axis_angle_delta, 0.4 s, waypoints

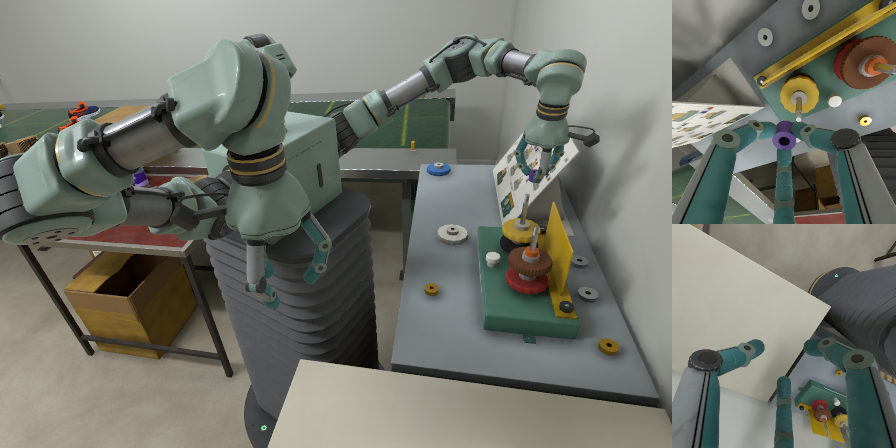R 379 -358 404, 0 0 -100, -34 94 0, 52, tips 0 -34 146, 30 17 146, -29 17 146. L 527 340 272, -7 14 -99, 38 -91 -15, 21, tips 0 18 146, 15 -9 146, -17 -9 146. Base. Camera 693 -618 736, -54 65 -54, 80 59 -10

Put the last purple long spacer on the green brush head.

right position: 0.1 0.0 0.0; gripper: 5.1; thumb: 0.0 0.1 0.0; index: 0.0 0.0 0.0; middle: 0.0 0.0 0.0
left position: -0.8 -1.4 -1.0; rotation: -0.47 0.46 0.76 0.7; gripper: 0.7; thumb: 0.0 -0.8 -0.4; index: -1.0 0.5 -0.5; middle: 1.0 0.6 -0.5
base: 0.0 0.0 0.0
